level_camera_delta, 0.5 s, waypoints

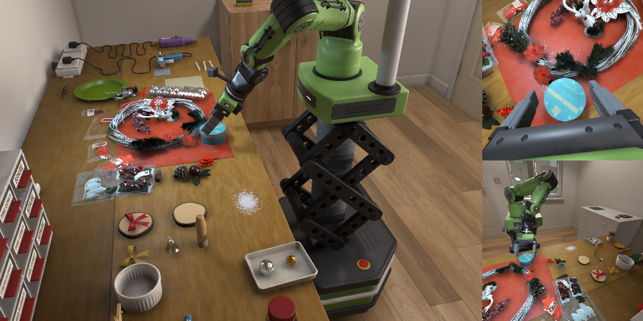R -108 642 1166, -59 80 13, 21 -1 98, 94. Camera 708, -1 56 83, 100 2 0

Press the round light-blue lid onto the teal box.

R502408500503500513500
